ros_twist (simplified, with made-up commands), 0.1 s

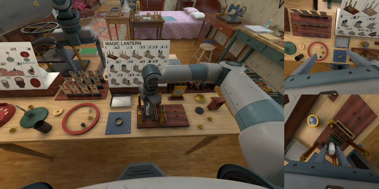R 458 -67 83, 0 0 -100, -87 -49 0, 38. L 583 219 309, 0 0 -100, 18 -98 0, 128. Base. Camera 134 -5 607, 65 -5 -76, -8 -100 0

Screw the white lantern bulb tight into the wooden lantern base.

right_twist: {linear: {x: 0.000, y: 0.001, z: -0.019}, angular: {x: 0.00, y: 0.00, z: 1.05}}
right_gripper: {position: 0.038}
left_twist: {linear: {x: 0.000, y: 0.000, z: 0.000}, angular: {x: 0.00, y: 0.00, z: 0.00}}
left_gripper: {position: 0.128}
cmd_vel: {linear: {x: 0.000, y: 0.000}, angular: {z: 0.00}}
